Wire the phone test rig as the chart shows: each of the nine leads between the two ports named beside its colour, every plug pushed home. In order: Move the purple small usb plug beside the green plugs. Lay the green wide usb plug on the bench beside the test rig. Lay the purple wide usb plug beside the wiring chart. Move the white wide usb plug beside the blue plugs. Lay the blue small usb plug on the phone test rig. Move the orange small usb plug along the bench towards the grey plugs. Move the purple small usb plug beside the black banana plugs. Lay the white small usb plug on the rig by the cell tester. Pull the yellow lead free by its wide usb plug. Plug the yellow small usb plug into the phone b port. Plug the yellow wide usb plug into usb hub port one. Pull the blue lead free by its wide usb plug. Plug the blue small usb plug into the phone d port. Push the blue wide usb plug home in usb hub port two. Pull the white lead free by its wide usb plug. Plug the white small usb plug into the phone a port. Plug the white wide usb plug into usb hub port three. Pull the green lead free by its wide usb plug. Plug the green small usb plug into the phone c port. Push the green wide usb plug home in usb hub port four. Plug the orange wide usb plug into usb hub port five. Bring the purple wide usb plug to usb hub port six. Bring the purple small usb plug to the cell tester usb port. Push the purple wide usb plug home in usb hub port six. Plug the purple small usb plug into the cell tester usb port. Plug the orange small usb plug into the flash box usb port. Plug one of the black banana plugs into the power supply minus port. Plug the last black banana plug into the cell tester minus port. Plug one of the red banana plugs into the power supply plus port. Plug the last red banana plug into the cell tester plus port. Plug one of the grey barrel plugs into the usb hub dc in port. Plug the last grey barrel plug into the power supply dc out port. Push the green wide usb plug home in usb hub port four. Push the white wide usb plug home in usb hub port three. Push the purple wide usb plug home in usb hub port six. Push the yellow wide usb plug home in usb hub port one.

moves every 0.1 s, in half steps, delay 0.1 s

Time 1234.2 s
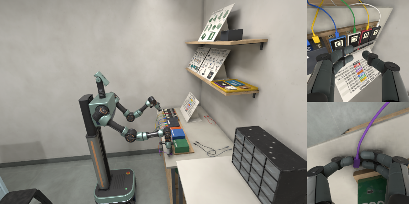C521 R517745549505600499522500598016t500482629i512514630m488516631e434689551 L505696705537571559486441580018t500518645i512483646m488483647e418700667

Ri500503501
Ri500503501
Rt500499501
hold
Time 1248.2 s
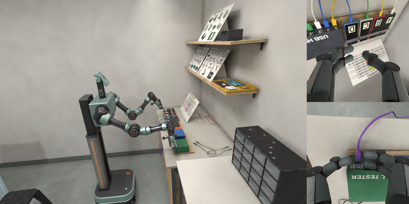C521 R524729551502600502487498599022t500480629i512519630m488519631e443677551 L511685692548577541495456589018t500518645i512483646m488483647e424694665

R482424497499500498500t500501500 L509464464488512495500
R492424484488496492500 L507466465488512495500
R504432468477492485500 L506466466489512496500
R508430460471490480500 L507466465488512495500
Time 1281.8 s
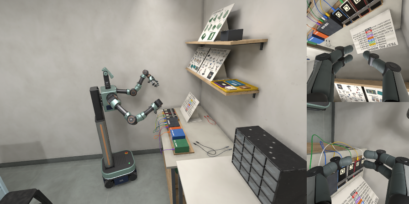C521 R486683674475559577481419556021t500480629i512519630m488518631e431684615 L503637764561571466555493583021t500520645i512482646m488481647e418657775

L497498500
hold
hold
R497498503
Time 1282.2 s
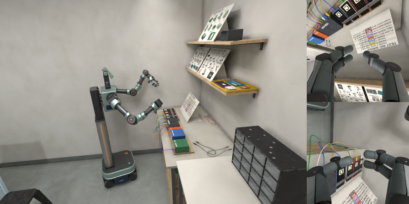C521 R486683674474558577481419555021t500480629i512519630m488518631e431684615 L503636763561571466555492583021t500520645i512482646m488481647e418657775

R495500504
hold
hold
hold
B501499499
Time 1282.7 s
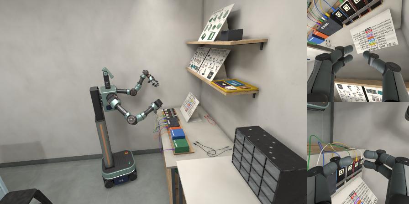C521 R486683674474558577481419555021t500480629i512519630m488518631e431684616 L503636763561571466555492583021t500520645i512482646m488481647e418657775

B504495494
B508490488
B512484481
L503500495500500500500 B517479475
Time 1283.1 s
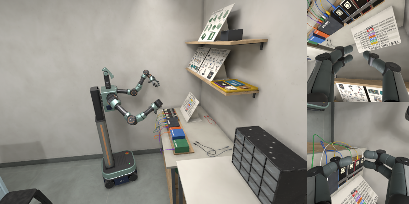C521 R487683670476559577482419556021t500480629i512519630m488518631e431684613 L506636759561571464557492582021t500520645i512482646m488481647e421657772

B521474469
B525469463
R499498498 B528464457
B531460451
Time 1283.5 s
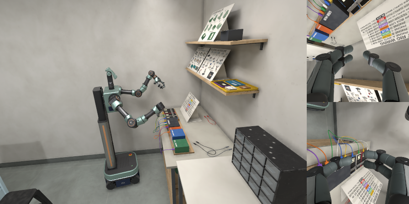C521 R496683647483559579487419557021t500480629i512519630m488518631e434684598 L523637734557571459565493576021t500520645i512482646m488481647e438657757

B534456446
B536452442
B539449439
B541446436
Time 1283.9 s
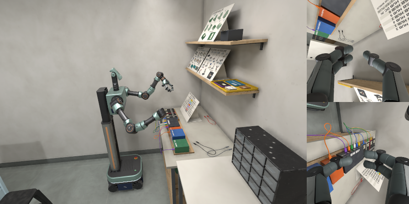C521 R503683609496559581497419558021t500480629i512519630m488518631e435684572 L545637690550571450576493565021t500520645i512482646m488481647e463657729

B543443432
B542442432
B544440429
B544440429
